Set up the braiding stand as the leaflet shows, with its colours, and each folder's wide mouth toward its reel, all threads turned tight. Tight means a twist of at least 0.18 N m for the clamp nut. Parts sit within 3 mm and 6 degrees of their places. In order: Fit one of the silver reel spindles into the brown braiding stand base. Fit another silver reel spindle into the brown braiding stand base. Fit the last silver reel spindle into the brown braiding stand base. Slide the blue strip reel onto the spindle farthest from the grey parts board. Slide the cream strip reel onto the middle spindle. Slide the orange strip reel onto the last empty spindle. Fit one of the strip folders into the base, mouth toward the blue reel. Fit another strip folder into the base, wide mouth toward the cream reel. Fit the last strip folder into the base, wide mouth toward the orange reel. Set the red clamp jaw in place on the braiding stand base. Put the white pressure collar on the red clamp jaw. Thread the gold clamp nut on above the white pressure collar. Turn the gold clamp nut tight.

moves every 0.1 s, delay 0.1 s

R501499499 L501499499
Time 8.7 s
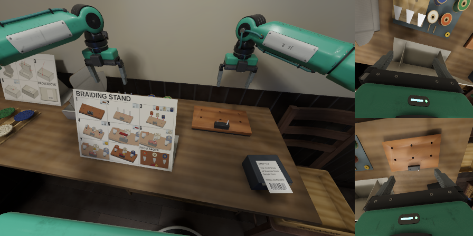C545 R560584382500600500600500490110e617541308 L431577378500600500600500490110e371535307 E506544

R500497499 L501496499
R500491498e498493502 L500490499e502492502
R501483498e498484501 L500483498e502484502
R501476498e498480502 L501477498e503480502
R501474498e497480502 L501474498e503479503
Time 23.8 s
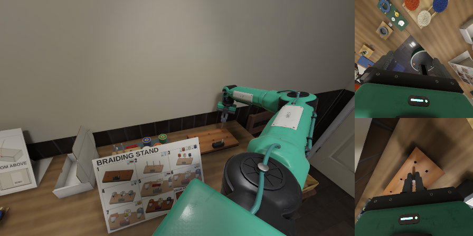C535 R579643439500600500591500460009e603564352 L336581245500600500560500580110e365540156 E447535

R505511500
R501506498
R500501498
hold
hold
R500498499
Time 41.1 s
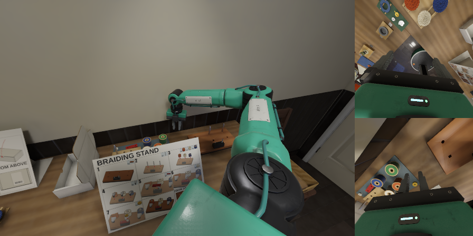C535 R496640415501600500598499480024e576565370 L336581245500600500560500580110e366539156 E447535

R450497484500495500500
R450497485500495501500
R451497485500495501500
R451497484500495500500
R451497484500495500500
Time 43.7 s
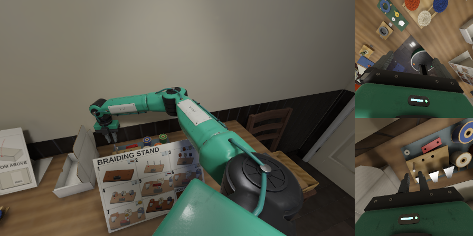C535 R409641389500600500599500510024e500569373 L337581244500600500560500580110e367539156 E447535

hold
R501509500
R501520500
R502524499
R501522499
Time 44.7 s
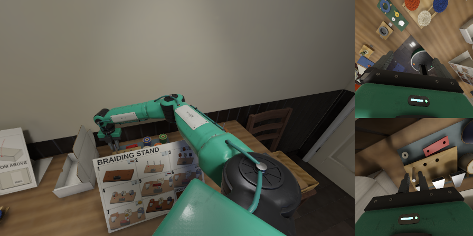C535 R409655389500600500599500510024e498576372 L337581244500600500560500580110e367539156 E447535

R501499500
R501499500500500501476
hold
hold
hold
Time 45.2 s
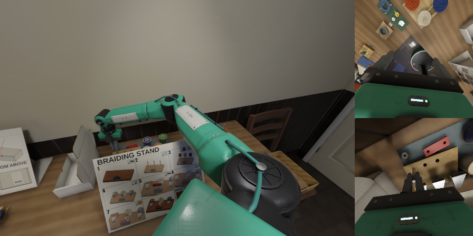C535 R410656389500600500599500510009e499576372 L337581244500600500560500580110e367539156 E447535

R501498499e494497498
R501495499
R500491500
R501488500
R501483499
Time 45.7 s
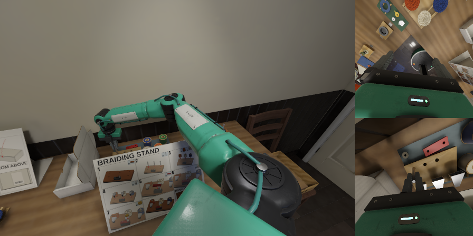C535 R409654389500600500599500510009e499575372 L337582244500600500560500580110e367539156 E447535

R501480499
R501480500
R502488500
R501495499
hold
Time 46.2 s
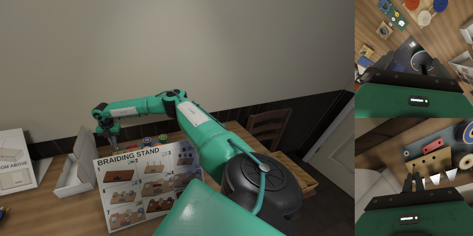C535 R410647389500600500599500510009e500571373 L337582244500600500560500580110e366539156 E447535

hold
R515495503
R529491507
R541490511500500500500
R548491513
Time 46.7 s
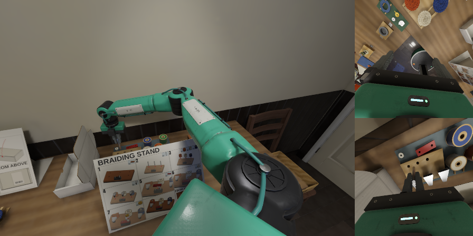C535 R418644391499600500599501510009e507570375 L337582244500600500560500580110e367539156 E447535

R552492514
R553492514
R553492514
R553492514
R552492513
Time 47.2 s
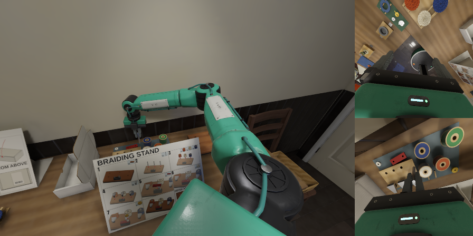C535 R446640400500600500599500511009e533567379 L337582244500600500560500580110e366540156 E447535

R553492513
R553492514
R553492514
R553492514
R552491514
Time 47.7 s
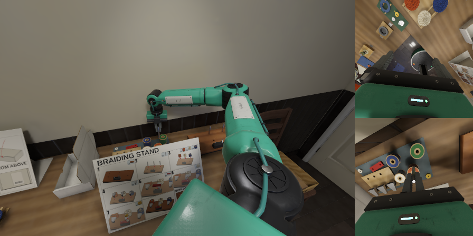C535 R475636408500600500599500511009e559566376 L336581245500600500560500580110e366540156 E447535

R552491514
R553493513
R553496513
R552499513
R550505513
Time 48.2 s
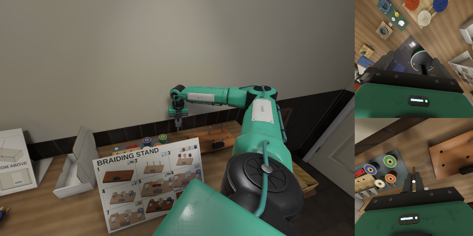C535 R504634416500600500599500511009e581565368 L336581245500600500560500580110e366540156 E447535

R547511512
R542514511
R535516509
R526517506
R520517504
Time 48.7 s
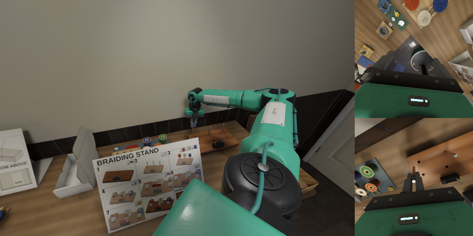C535 R526641423500600500599500510009e592565361 L336581245500600500560500580110e366540156 E447535

R511515501
R504512500
R500506499
R500501498
hold
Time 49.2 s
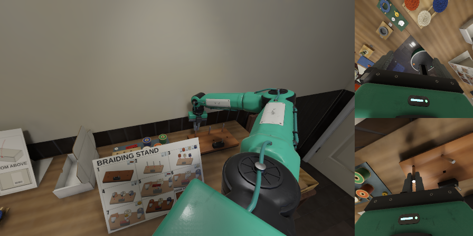C535 R530648424500600500599500510009e593565360 L336581245500600500560500580110e366540156 E447535

hold
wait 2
R499498499
hold
R499498498
hold
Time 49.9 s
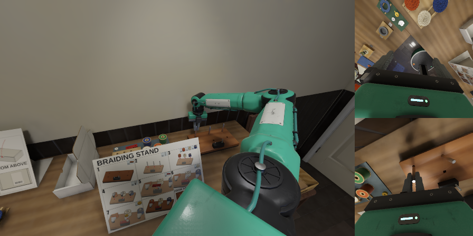C535 R530648424500600500599500510009e593565361 L336581245500600500560500580110e366540156 E447535

hold
hold
R500502499
R500505499
R500504499
R501503499
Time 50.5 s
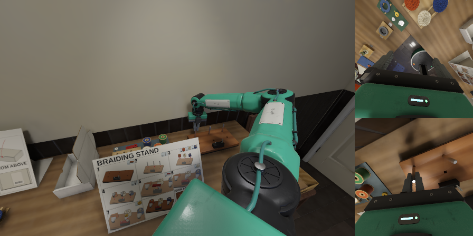C535 R530650424500600500599500510009e592565361 L336581245500600500560500580110e366540156 E447535

R501503498
R500503498
R500506499
R500509499
R500507499
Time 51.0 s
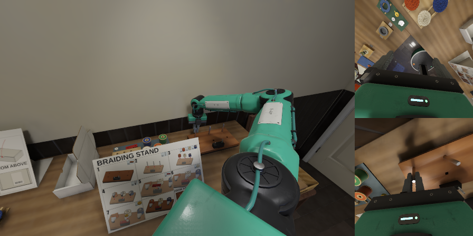C535 R530653424500600500599500511009e592566361 L336581245500600500560500580110e366540156 E447535

R500504498
hold
R501500498
hold
hold
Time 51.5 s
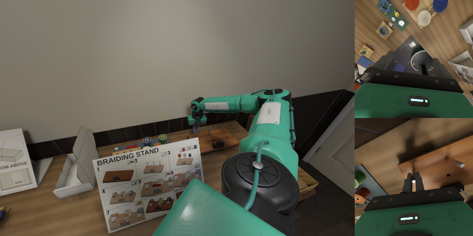C535 R530655424500600500599500510009e591566362 L336581245500600500560500580110e366540156 E447535

R500500498500500499510
hold
hold
hold
R500491499500501500500
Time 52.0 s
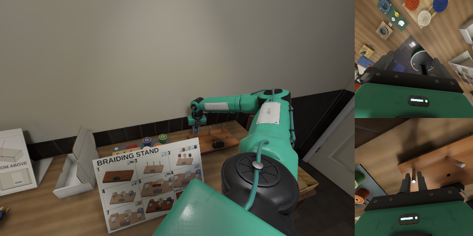C535 R530656424501600500599499511019e591566362 L336581245500600500560500580110e366540156 E447535

R499478499500503500500
R493470498500508500500
R483470496500513500500
R473478494500517500540
R466488494500518500540
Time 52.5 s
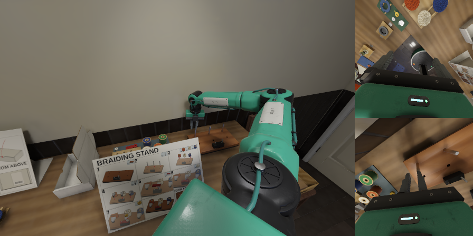C535 R525644423500600500600500495019e591565362 L336581245500600500560500580110e365540156 E447535

R463496493500518500540
R463500493500518500522
R464501493500518500500
R464502493500518500500
R463502492500518500500
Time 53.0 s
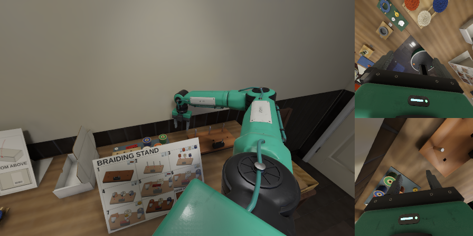C535 R505643420501600500592499461066e581567368 L336581245500600500560500580110e366540156 E447535

R463502493500518500500
R463502493501518501500e471501512
R463502493501518501500
R464501493500518500500
R464501493500518500500
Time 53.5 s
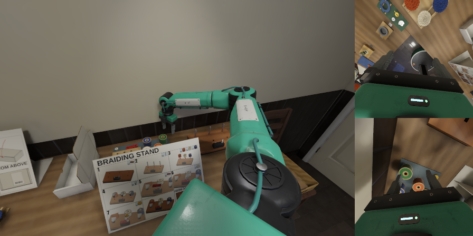C535 R484645417500600500573500432066e566569374 L336582245500600500560500580110e366540156 E447535

R463501493500518500500
R464502493500518500500
R464502493501518500500
R464502494501518500500
R466503494500517501500
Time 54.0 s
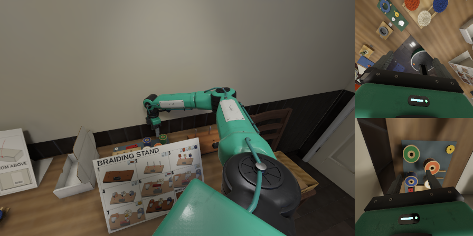C535 R463647413501600499545499411066e549571378 L336582245500600500560500580110e366540156 E447535

R469505494500515501500
R477509495501512500500
R487512497501507500500
R495511498500503500500
hold
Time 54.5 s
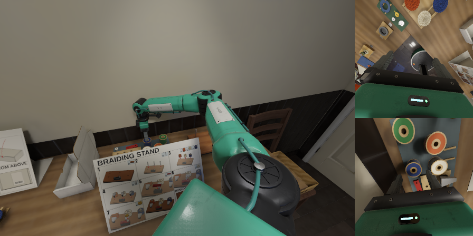C535 R451652411501600499524499403066e536574379 L337582245500600500560500580110e366540156 E447535

hold
hold
hold
R500510499
R501521499501500501500
R501526499e492508499
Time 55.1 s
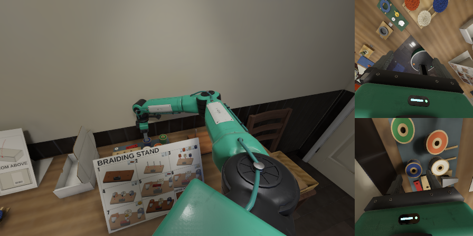C535 R450654411500600499523499403066e535576379 L337582245500600500560500580110e366540156 E447535

R501524500
R501519499
R501514499
R500508499
R501504499
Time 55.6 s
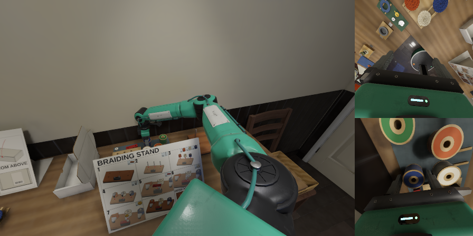C535 R451667411500600500523500403066e532580378 L337582245500600500560500580110e366540156 E447535

R501501499
hold
R501499499500500500460
R501499499500500500460
R500499499500500500460
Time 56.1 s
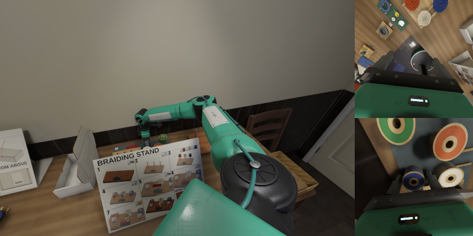C535 R451668411500600500523500403061e532580378 L337582245500600500560500580110e366540156 E447535

R500499499500500500490
R501498499500500500490
R501493499500500500490
R501487499
R501480499
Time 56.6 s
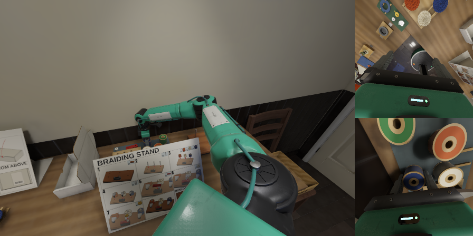C535 R451667411500600500523500403053e532580378 L337582245500600500560500580110e366540156 E447535

R500476499
R500483499
hold
hold
hold
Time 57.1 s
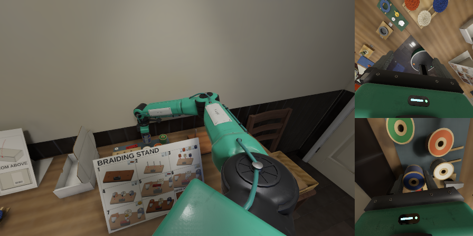C535 R451659411500600500524500403053e534577379 L337582245500600500560500580110e366540156 E447535

hold
hold
R502499499
hold
hold
hold
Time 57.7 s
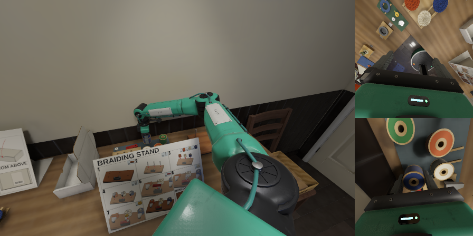C535 R451660411500600500523500403053e534577378 L337582245500600500560500580110e366540156 E447535

R512491502
R524483504
R533481506
R540483507
R544485508
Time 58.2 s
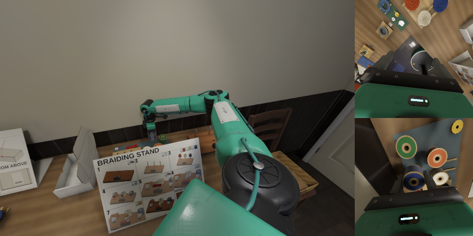C535 R462653414500600500524500403053e543574378 L337582244500600500560500580110e366540156 E447535

R545486509
R547486509
R549486509
R550487509
R552489510
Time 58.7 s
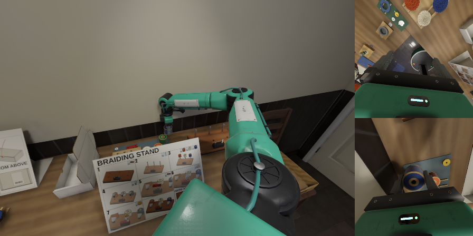C535 R488646419500600500524500403053e565570374 L336582245500600500560500580110e366540156 E447535

R553491510
R552492510
R552492510
R552493510
R552494510
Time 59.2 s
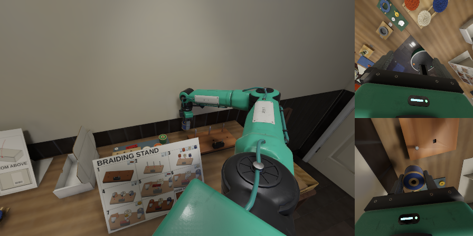C535 R516642426500600500524500403053e584567366 L336582245500600500560500580110e366540156 E447535

R553494510
R553494510
R552494509
R552494510e516499488
R552493510e513501489 Le499502503
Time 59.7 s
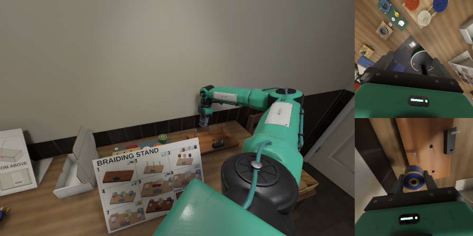C535 R545640432500600500524500403053e596563358 L336581245500600500560500580110e366540156 E447535

R551493509e511499490
R548494509e508498494
R544497508e506500495
R538498506
R531502505
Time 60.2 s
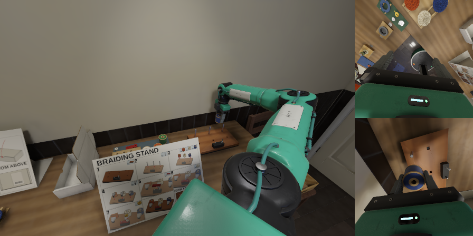C535 R572638438499600500524500403053e603563352 L336581245500600500560500580110e365540156 E447535

R524506504
R513509502
R505511500
R501507498
hold
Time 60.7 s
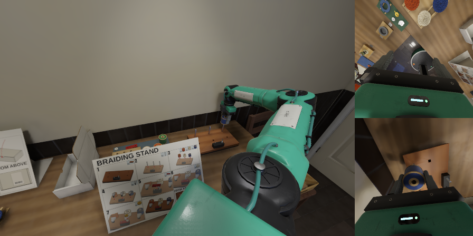C535 R580643440500600500524500403053e603563352 L336581245500600500560500580110e365540156 E447535

hold
hold
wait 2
R499498499
hold
hold
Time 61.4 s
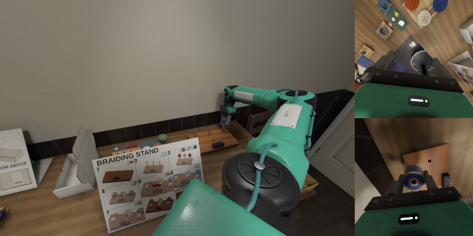C535 R580643440500600500524500403053e603563352 L336581245500600500560500580110e365540156 E447535

hold
R499502498
R499505498
R500505498
R500504499
R500503499
